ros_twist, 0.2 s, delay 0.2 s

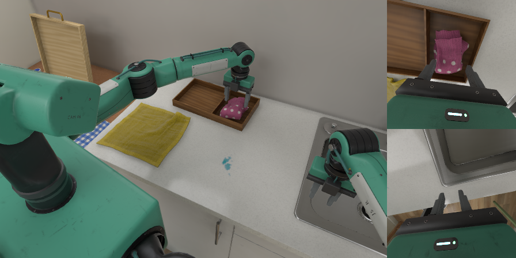R 503 -390 122, -1 0 -100, 9 -100 0, 35. L 785 29 76, -1 0 -100, 9 -100 0, 76. Base. Camera 14 -345 757, 56 44 -71, 59 -80 -3

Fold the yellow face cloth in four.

right_twist: {linear: {x: 0.000, y: 0.000, z: 0.000}, angular: {x: 0.00, y: 0.00, z: 0.00}}
right_gripper: {position: 0.035}
left_twist: {linear: {x: -0.011, y: -0.004, z: 0.010}, angular: {x: 0.00, y: 0.00, z: 0.00}}
left_gripper: {position: 0.076}
cmd_vel: {linear: {x: 0.000, y: 0.000}, angular: {z: 0.00}}
